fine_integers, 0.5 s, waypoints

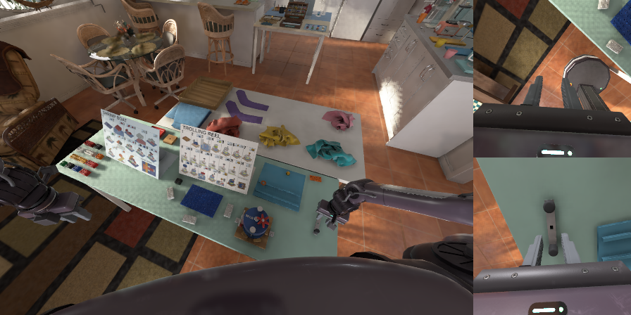R 313 -441 68, 0 0 -100, 62 78 0, 30. L 370 450 323, 0 0 -100, 4 -100 0, 31. Base. Camera 128 -11 855, 60 -9 -79, -15 -99 0
31255,-44090,6788,-10332,-29650,-10,3038,36951,44993,32255,-31382,-678,-58,3090,0,0,0

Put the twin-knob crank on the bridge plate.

31006,-43996,1093,-10571,-29626,-30,3038,36950,45009,32249,-31390,-681,-39,3090,-3,-2,0
